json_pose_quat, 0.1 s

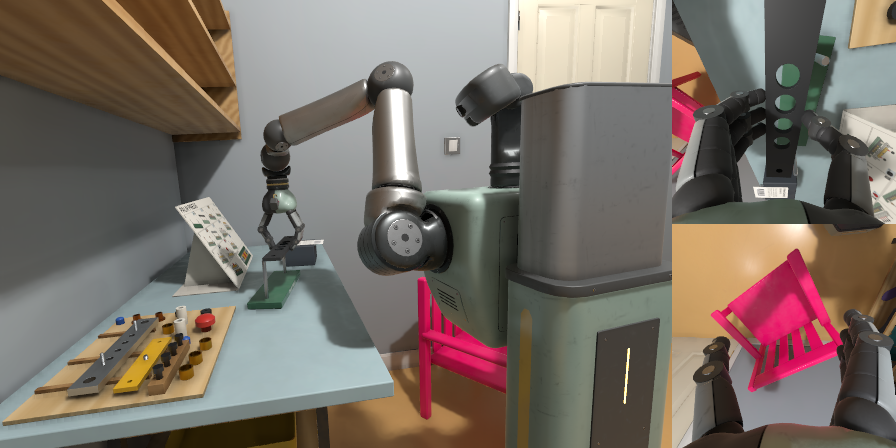R 485 -430 134, 0 0 -100, 0 100 0, 126, tips 0 -75 145, 23 74 147, 0 74 147, -23 74 147. L 420 401 152, 0 0 -100, 32 95 0, 40, tips 0 30 145, 23 -28 146, 0 -28 147, -23 -28 146. Base. Camera -491 492 338, 95 -26 -15, -27 -96 -6
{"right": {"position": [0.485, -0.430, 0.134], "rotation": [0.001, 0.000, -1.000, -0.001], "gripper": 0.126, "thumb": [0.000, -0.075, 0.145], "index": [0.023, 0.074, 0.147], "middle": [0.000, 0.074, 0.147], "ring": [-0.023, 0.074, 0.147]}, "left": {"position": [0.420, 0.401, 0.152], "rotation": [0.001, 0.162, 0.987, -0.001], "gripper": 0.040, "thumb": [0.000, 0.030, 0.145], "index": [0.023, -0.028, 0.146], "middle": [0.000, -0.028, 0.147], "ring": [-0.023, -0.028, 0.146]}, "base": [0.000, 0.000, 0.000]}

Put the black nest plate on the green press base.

{"left": {"position": [0.426, 0.404, 0.153], "rotation": [0.001, 0.161, 0.987, -0.001], "gripper": 0.024, "thumb": [0.000, 0.018, 0.143], "index": [0.023, -0.022, 0.146], "middle": [0.000, -0.022, 0.145], "ring": [-0.023, -0.022, 0.146]}}
